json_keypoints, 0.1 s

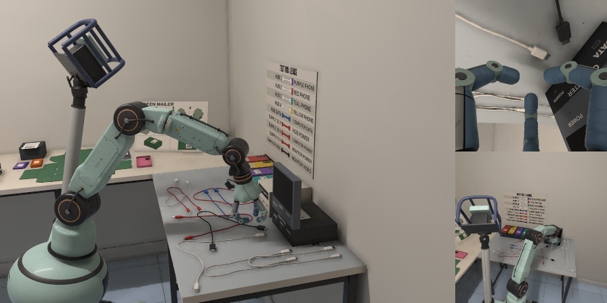R 547 -203 73, 24 0 -97, 97 -5 23, 33, tips 0 -24 133, 22 13 133, -21 12 132. Base. Camera 172 -1407 710, 22 93 -30, 97 -24 -2
{"arm": {"points": [519.2, -202.5, 190.0, 521.9, -201.3, 67.2, 573.0, -203.9, 79.5], "thumb": [0.0, -23.8, 132.6], "index": [21.5, 12.5, 132.9], "middle": [-21.2, 12.1, 132.5]}, "base": [0.0, 0.0, 0.000]}

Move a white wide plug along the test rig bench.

{"arm": {"points": [531.3, -200.9, 178.8, 534.5, -200.8, 56.0, 585.7, -203.3, 68.7], "thumb": [0.0, -23.5, 132.6], "index": [21.3, 12.4, 132.7], "middle": [-20.9, 12.0, 132.3]}}
